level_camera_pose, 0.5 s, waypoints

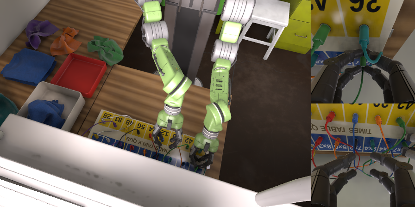R 57 779 259, -9 88 -46, 98 0 -20, 26, tips 18 -21 146, 18 21 147, -18 21 146, -18 -21 146. L 196 872 201, -16 85 -50, 95 0 -30, 0, tips 18 6 147, 18 -7 147, -18 -9 147, -18 9 147. Base. Camera 942, 2 88 48, 100 -2 0
R514695315491588454598500480026t500500500i500500500m500500500r500500500 L549718300484585450595500470000t500500500i500500500m500500500r500500500 B500500500

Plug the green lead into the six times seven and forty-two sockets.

R514694316491588454598500480026 L549717300484585450595500470000t500497498i500506497m500507497r500492497
